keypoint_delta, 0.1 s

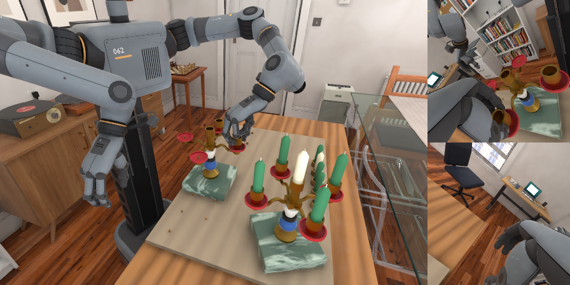R -243 388 405, 0 100 0, -34 0 -94, 49, tips 16 14 123, 27 80 125, 6 80 124, -13 40 67. L 68 352 589, 1 100 -1, 94 0 33, 20, tips 17 -29 123, 25 -67 125, 6 -65 123, -13 -40 62. Base. Camera 567, -1 53 85, 100 1 0

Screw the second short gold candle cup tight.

R500500500501500505498500496t500500500m500500500r500500500 L499500502490500483515501517t502481494i499515496m500510497r500500497 B500500500
